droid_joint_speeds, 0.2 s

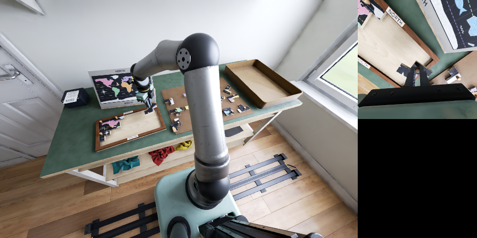R joints 5 31 29 98 -18 56 -22, 543 154 92, 0 0 -100, 81 -59 0, 11. Torso joints 468. Base. Camera 3 128 631, 57 -18 -80, -30 -95 0

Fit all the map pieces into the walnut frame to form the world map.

[-0.42, 0.11, -0.06, -0.16, -0.03, 0.05, 0.54, 1.00, 0.000, 0.000, 0.000, 0.00]
